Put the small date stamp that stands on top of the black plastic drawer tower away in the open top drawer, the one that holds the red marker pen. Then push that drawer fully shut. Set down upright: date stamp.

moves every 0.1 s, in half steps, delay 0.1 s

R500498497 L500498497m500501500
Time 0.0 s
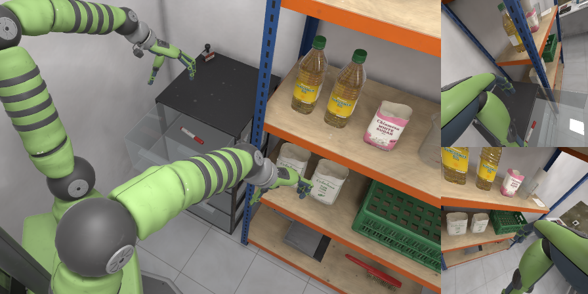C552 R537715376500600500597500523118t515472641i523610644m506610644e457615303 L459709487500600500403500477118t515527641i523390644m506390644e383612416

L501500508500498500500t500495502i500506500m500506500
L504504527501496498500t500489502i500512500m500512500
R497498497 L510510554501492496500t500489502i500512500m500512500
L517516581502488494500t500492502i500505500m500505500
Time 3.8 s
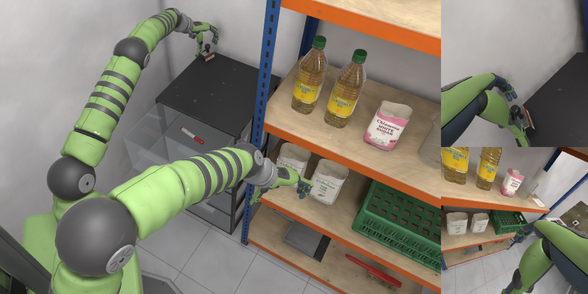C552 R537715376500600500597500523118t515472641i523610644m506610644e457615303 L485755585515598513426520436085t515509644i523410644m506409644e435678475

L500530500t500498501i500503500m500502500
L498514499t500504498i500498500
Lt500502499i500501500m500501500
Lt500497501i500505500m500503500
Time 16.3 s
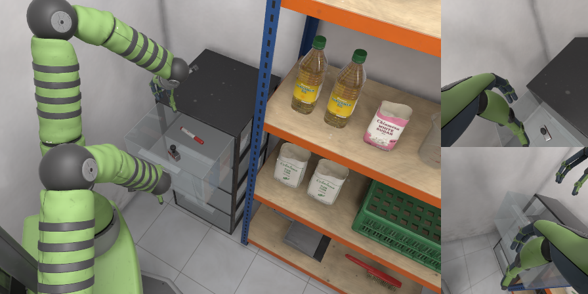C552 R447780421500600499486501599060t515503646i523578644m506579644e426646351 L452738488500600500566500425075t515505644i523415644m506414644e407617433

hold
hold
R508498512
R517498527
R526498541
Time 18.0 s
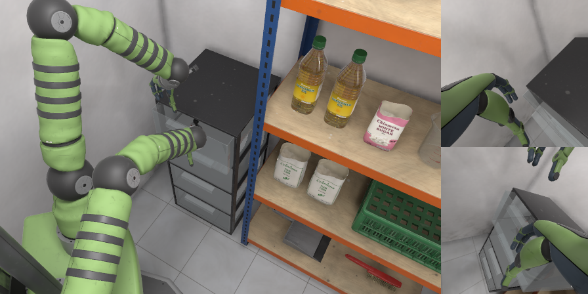C552 R473780463500600500485500599060t515503646i523578644m506578644e442678366 L452738488500600500566500425075t515505644i523415644m506414644e407617433

R521498532
R516498525
R512498520
R510498516m500499500
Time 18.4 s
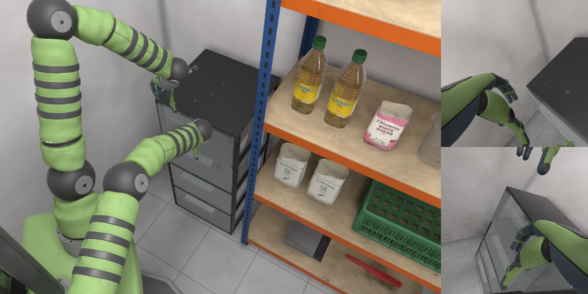C552 R477780469500600500485500599061t515503646i523578644m506580644e444686367 L452738488500600500566500425075t515505644i523415644m506414644e407617433

R507498513m500498500
R505498509
hold
hold
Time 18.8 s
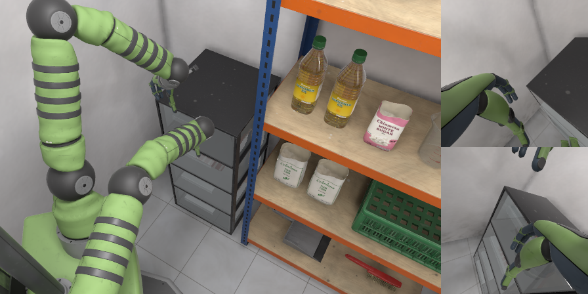C552 R478780471500600501485499599058t515503646i523578644m507574643e446689367 L452737487500600500566500425075t515505644i523415644m506414644e407617433

R501500498m498506501
Rm498508501
Rm498509501
Rm498509501
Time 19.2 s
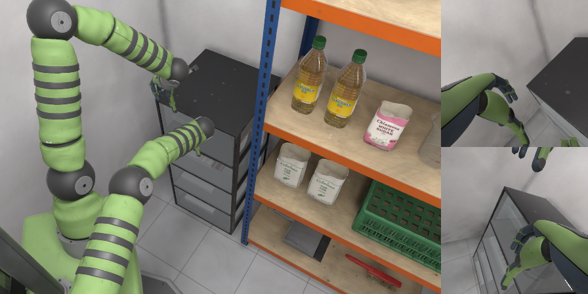C552 R478780471500600502484499599058t515503646i523578644m507574643e446688367 L452738488500600500566500425075t515505644i523415644m506414644e407617433

R499496494m498509501
R491490482m498510501
R479482462t500496499i500504500m497514500
R462470436t500490498i500510500m498517499
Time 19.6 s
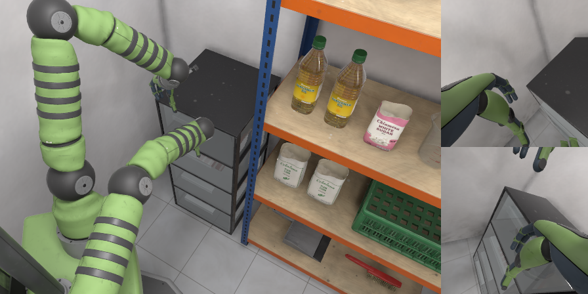C552 R478779470500600501485499599062t515503646i523578644m505582644e444684367 L453738488500600500566500425075t515505644i523415644m506414644e407617433

R448466415t500485497i500515500m500512499
R443462408t500485500i500516500m502510500
R447468416t500489499m502504500
R457474432497500500500t500499501
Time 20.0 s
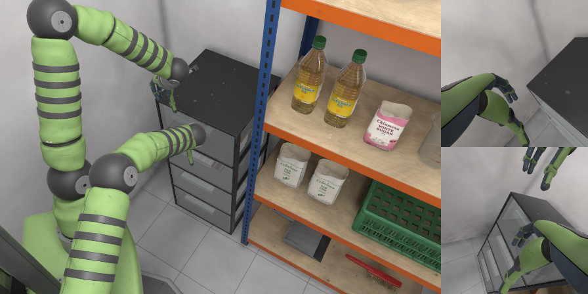C552 R469774457500600501485499599094t515488645i523595644m505598644e438663361 L452738488500600500566500425075t515505644i523415644m506414644e407617433

R471482453t500496498
R484490475
hold
Rt500498498
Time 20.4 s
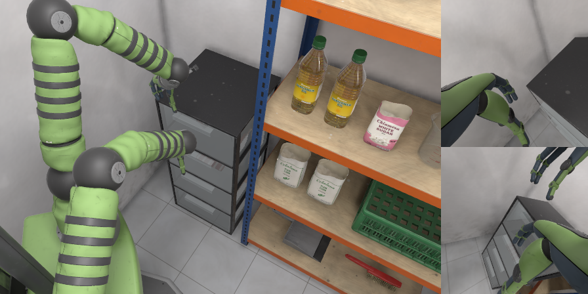C552 R465771449500600500486500599099t515484644i523598644m506598643e436657358 L452738488500600500566500425075t515505644i523415644m506414644e407617433

hold
hold
hold
hold
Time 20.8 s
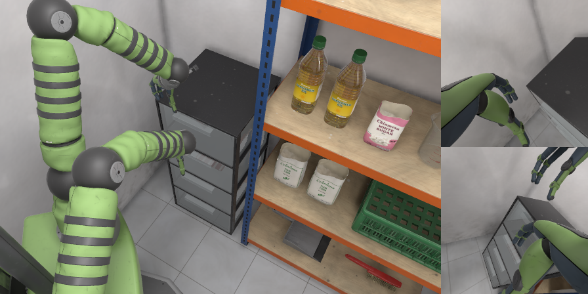C552 R464771449500600500485500599100t515483643i523598644m506598643e436657358 L452738488500600500566500425075t515505644i523415644m506414644e407617433

hold
hold
hold
hold
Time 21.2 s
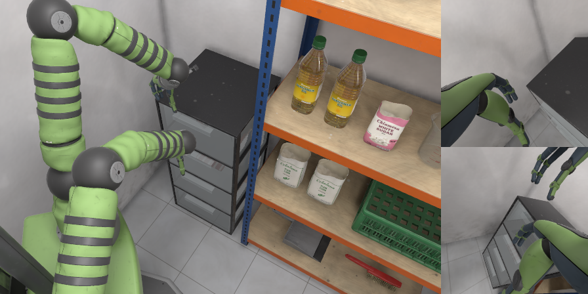C552 R464771449500600500485500599100t515483643i523598644m506598643e436657358 L452738488500600500566500425075t515505644i523415644m506414644e407617433

hold
hold
hold
hold
